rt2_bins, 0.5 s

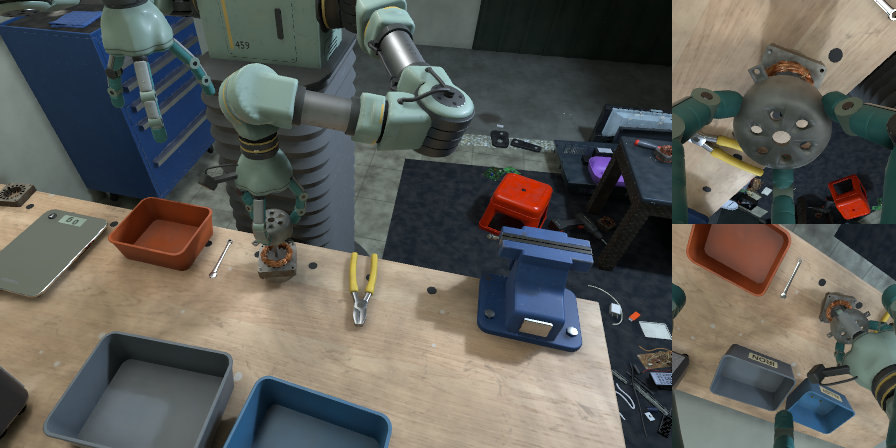R 452 -8 340, 0 0 -100, 0 100 0, 142, tips 0 -82 147, 71 41 147, -71 41 147. L 463 150 136, 5 0 -100, -35 -94 -2, 63, tips 0 38 146, 35 -21 146, -34 -21 146. Camera 947 426 655, -68 -22 -70, -28 96 -3

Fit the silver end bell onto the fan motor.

0 128 128 128 128 128 128 0 128 128 128 128 128 128 128 128 128 128 127 91 128 128 127 168 128 128 128 128 128 128 128 128 128
